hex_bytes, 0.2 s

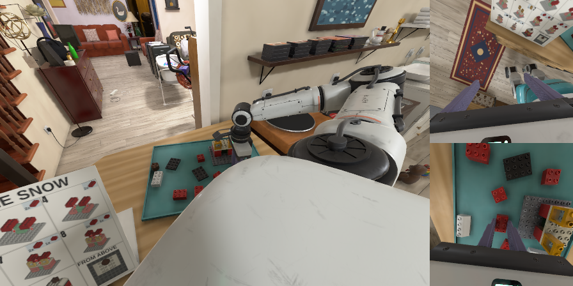R 87 506 430, 0 100 0, -18 0 98, 31. L -301 150 -210, 0 100 0, 50 0 87, 128. Base. Head -60 40. Camera 532, 0 65 76, 100 0 0

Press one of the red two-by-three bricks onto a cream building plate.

8008008007FF801808D8C800800800800800800000800800800800800
